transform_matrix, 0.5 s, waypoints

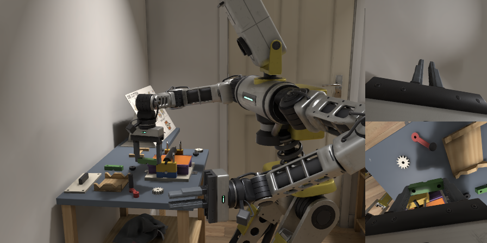R 435 -151 99, 1 0 -100, 85 -53 0, 75. L 428 369 169, 100 0 0, 0 0 100, 13. Base. Camera 549 1114 511, -19 -96 -21, -98 19 -2
right matrix: 0.529 0.848 0.005 0.435 0.848 -0.529 0.004 -0.151 0.006 0.002 -1.000 0.099; gripper: 0.075
left matrix: -0.004 0.000 1.000 0.428 1.000 0.000 0.004 0.369 0.000 1.000 0.000 0.169; gripper: 0.013
base: 0.000 0.000 0.000

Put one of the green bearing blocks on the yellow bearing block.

right matrix: 0.351 0.936 -0.003 0.369 0.936 -0.351 -0.003 -0.180 -0.004 -0.002 -1.000 0.147; gripper: 0.065
